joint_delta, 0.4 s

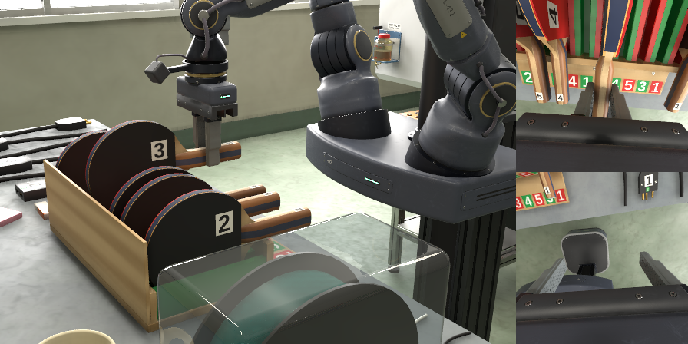R joints -18 7 -3 96 -19 83 19, 395 -204 290, 0 0 -100, 0 -100 0, 110. L joints -18 45 1 75 -21 68 32, 543 75 142, 0 0 -100, 6 -100 0, 23. Torso joints 534. Camera 994 972 460, -49 -81 -33, -86 52 1

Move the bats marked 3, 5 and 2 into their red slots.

L498498497509497487508478
